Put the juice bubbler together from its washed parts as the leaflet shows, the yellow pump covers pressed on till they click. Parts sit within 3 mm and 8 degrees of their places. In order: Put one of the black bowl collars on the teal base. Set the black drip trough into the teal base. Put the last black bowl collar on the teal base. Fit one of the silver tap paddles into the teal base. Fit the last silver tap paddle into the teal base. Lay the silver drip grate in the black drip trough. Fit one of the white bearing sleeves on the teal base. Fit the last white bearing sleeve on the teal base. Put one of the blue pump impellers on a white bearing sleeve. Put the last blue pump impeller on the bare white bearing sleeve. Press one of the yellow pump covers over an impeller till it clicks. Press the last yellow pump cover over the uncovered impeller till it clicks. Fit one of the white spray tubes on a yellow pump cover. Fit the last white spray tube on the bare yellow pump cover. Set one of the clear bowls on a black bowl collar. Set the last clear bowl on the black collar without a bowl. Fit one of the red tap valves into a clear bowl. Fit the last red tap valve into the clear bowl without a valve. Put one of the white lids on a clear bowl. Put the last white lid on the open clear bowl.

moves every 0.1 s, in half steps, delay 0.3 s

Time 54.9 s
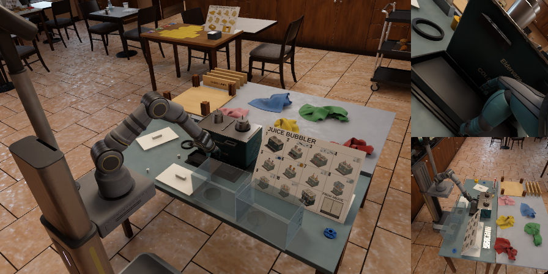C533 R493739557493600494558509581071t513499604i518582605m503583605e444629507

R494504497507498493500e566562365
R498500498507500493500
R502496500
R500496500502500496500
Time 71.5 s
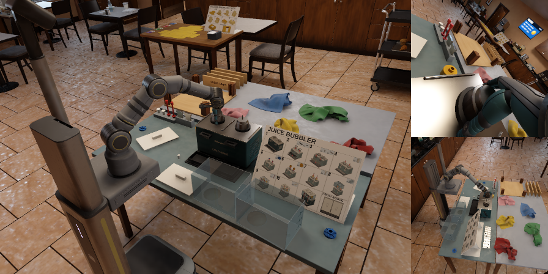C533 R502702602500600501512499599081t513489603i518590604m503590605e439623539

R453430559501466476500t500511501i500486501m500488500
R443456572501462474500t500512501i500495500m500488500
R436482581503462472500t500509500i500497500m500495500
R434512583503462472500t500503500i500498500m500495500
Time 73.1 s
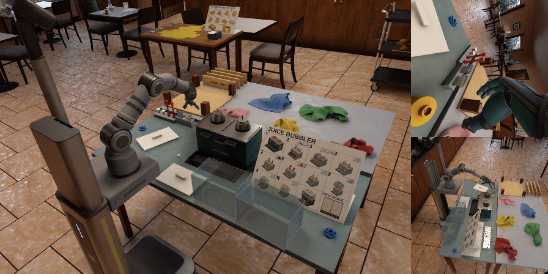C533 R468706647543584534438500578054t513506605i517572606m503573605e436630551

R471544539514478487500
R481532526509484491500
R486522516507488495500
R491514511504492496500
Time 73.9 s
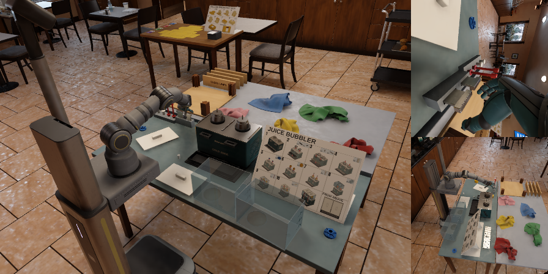C533 R457720661542571556419500559057t513505605i518574605m503574605e442646555

hold
hold
hold
hold
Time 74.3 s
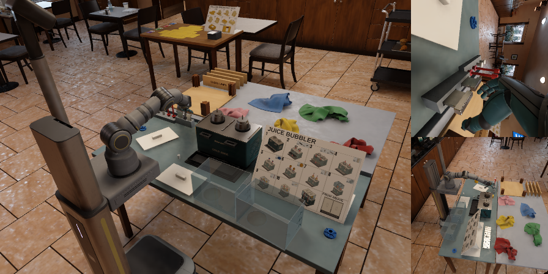C533 R457721662542571557419500559057t513505605i518574605m503574605e442647555

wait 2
R500512500
R498524500
R498532500
R498528500
R500522500
R500514500
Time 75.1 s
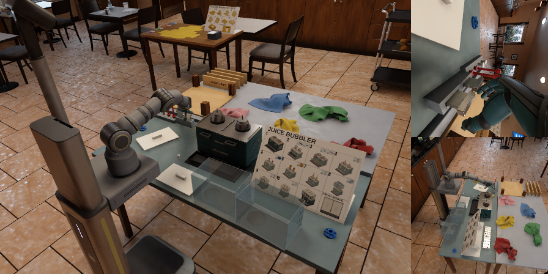C533 R457724662542571557419500559057t513505605i518574605m503574605e443649556

hold
hold
Rm501501500
Rt500500499i500498500m501497500
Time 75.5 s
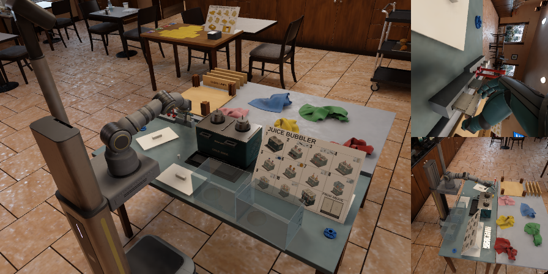C533 R457727662542571557419500559057t513505605i518574605m503573605e443652556

Rt500503500i500496500m500495500
Ri500496500m500495500
R502500500t500505500i500496500m500495500
Ri500496500m500499500
Rt500499500i500495500
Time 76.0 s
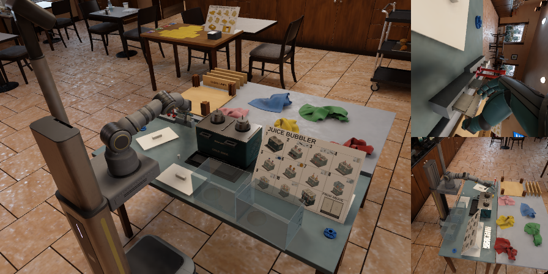C533 R457727662541571557419500559052t513506605i517571605m503570605e443652556

Rt499500500i501500500
Rt500512499i500494499m500495499
Rt501525496i500487498m501492498
Rt502532493i499481496m501489497
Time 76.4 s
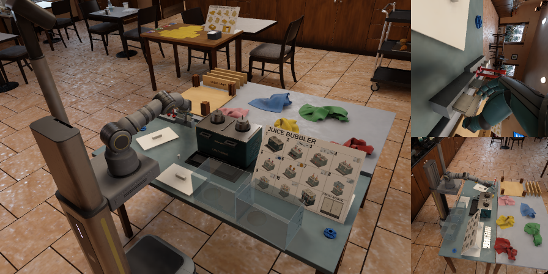C533 R457727662542571557419500559050t513506605i518569606m503569605e443652556

hold
Rt502531493i499479496m500487497
hold
hold
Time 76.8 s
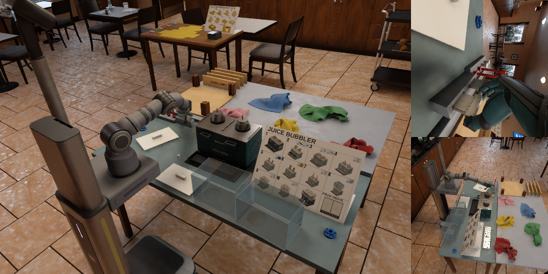C533 R457727662542571557419500559046t513509604i518568605m504568605e443652556

hold
R500482498
R500464498
R500440498
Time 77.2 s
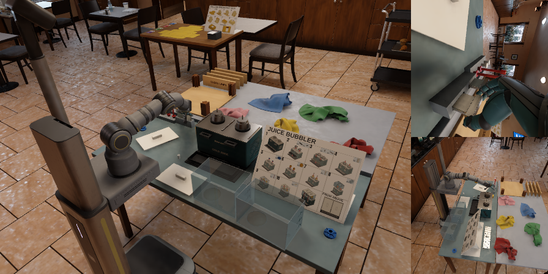C533 R457727662542571557419500559046t513509605i517567605m503568605e443652556

R502424496e491448489
R508412481500500502500
R519408458497500506500
R528410431497500508500
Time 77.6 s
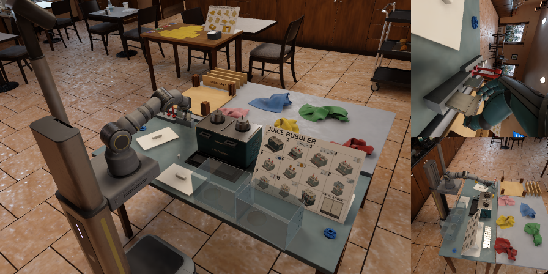C533 R457719662542571557419500559046t513509605i517567605m503567605e442646555

R536416414495500509500
R542422400495500509500
R544426394495500511500
R547430391495500511500e491438424
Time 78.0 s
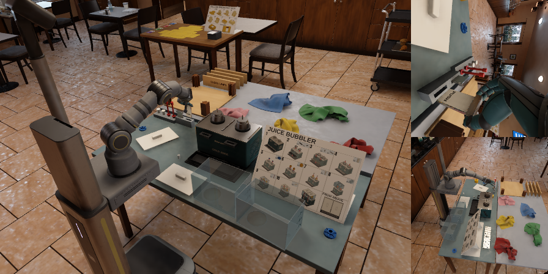C533 R461704652539573556419498559046t513509605i517567605m503567605e442632547

R547432391495500511500e486446428
R547434391493500511500e482450433
R545434390493500511500e477454439
R547434389495500509500
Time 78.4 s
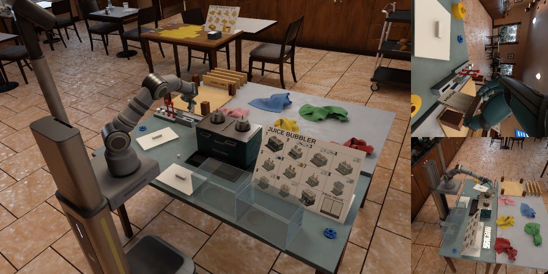C533 R468692634535577554420495559046t513509605i517567605m503567605e440621534

R547434389495500509500
R547438387495500511500
R547444387495500511500
R550464383495500511500
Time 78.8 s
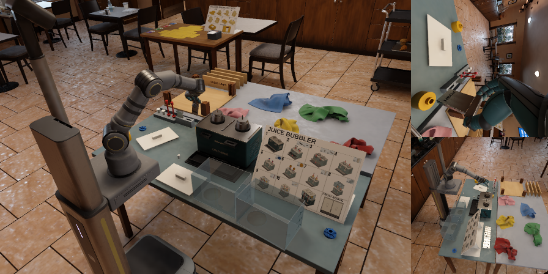C533 R476681616531580551420493560046t513509605i517567605m503567605e436613524

R552486381495500511500
R547520391495500511500
R541546404495500509500
R530560431497500508500e533524476
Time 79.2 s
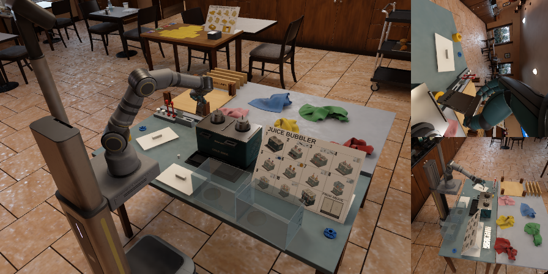C533 R483674596526583549421489560046t513509605i517567605m503567605e433610517

R519556454497500506500
R511544475
R505532489
R502522496
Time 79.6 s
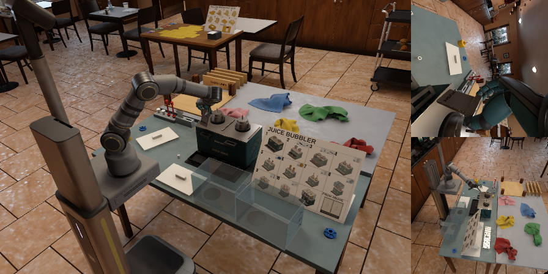C533 R489683582521586547422486561046t513509605i517567605m503567605e438614513

R500516498
R500508500
hold
hold
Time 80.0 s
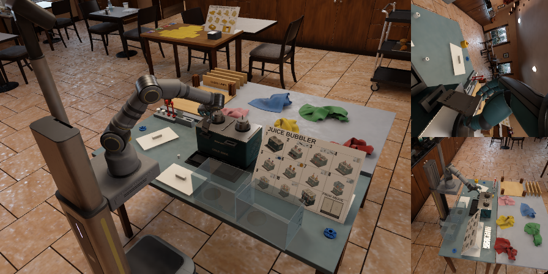C533 R490687581521586547422486561046t513509605i517567605m503567605e440615513

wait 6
R500502500498498500500
R498504500496498500500
R498504502494496497500
R498504502494498497500
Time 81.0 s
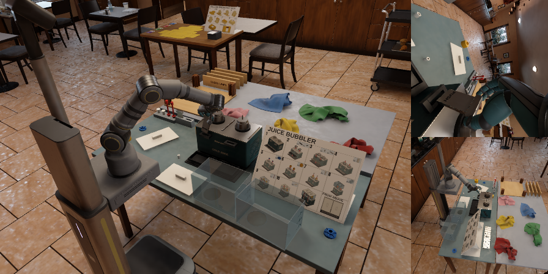C533 R490688581521586547421487560046t513509605i517567605m503567605e440615513

R500504502
R500506500
R500508500
R500508500
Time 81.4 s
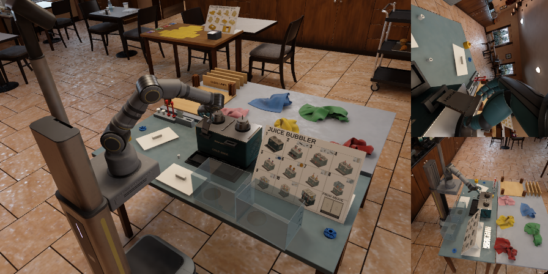C533 R489689581522587544420490560046t513509605i517567605m503567605e440615514

R504506500
R508502501
R512502501
R512500503500500498500
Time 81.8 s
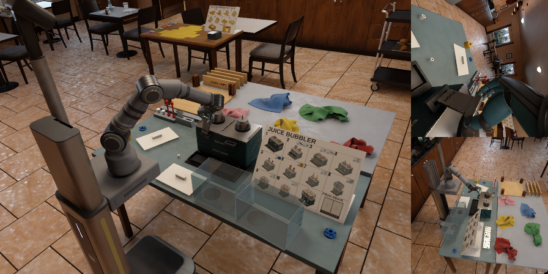C533 R489690581522587544420490560046t513509605i517567605m503567605e440616514

R504500498503500492500
R493500493508500485500
R483502488511500477500
R476504485513498471500
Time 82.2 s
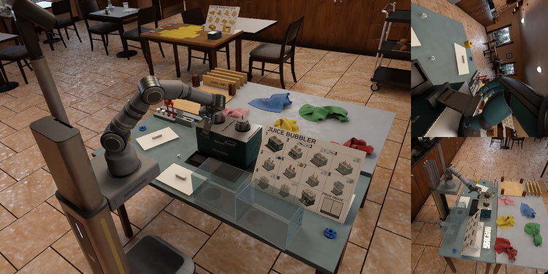C533 R491690581523587544420490560046t513509605i517567605m503567605e441617514

R468506482516498468500
R466510482516496468500
R474508485511496475500
hold
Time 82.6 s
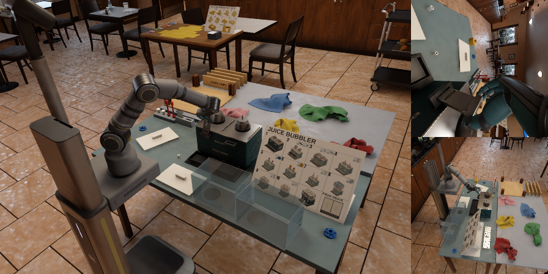C533 R488691579535579551419498559046t513509605i517567605m503567605e436612511

hold
hold
hold
hold
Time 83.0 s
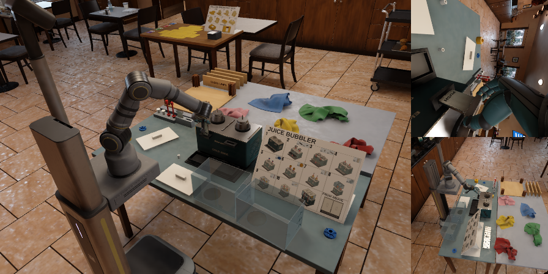C533 R485691578542572555418504557046t513509605i517567605m503567605e432609509

hold
R500512500500502500500
R498526500
R498546500e525518489
R498560500500502500500
R500562500
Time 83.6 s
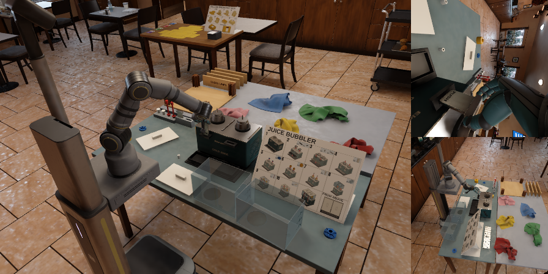C533 R485693578543572555419504558046t513509605i517567605m503567605e432610509

R500558500
R500544500
R500534500
R500522500
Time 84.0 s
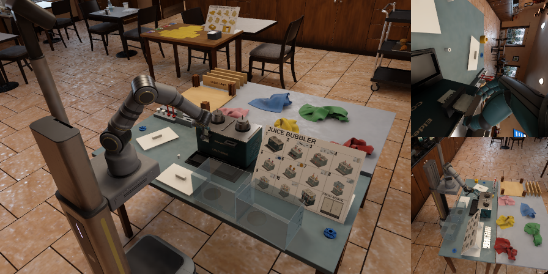C533 R485703578543572555419504559046t513509605i517567605m503567605e438614507

R500516500t500524496i500485498m501491499
Rt500508500i500495500m500497500
Rt500499500i500501500m500501500
Rt501499500
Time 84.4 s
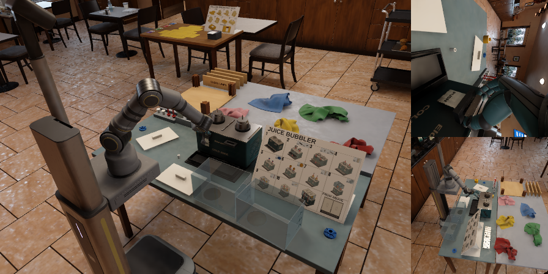C533 R485708578543572555419504559046t513509605i517567605m503567605e441617507

Rt501499500i500502500m500502500
Rt500499500i500502500m500502500
Rt500495500i500506500m500506500
Ri501507500
